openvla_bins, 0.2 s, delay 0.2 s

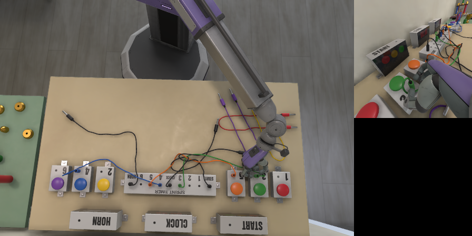R 309 227 1047, 31 78 54, -94 33 6, 10, tips 17 27 104, 18 68 105, 7 35 83, -9 32 77, -18 32 67. Base. Camera 1120, 0 -23 -97

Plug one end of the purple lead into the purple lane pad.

123 115 120 128 128 128 22 129 130 128 128 128 128 128 129 129 128 128 128 128 128 128 128 128 128
